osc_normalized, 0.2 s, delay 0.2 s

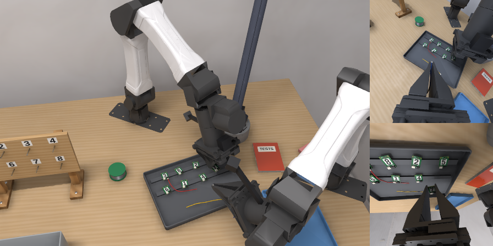R 177 -4 51, 14 34 -93, -89 46 3, 17. L 299 52 135, -25 -76 -60, -94 33 -2, 5. Camera 732 170 795, -64 -29 -71, -41 91 0

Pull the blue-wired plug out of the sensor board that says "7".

[-0.035, 0.014, -0.080, -0.044, 0.011, -0.011, 0.82, 0.000, 0.000, 0.000, 0.000, 0.000, 0.000, 0.90]
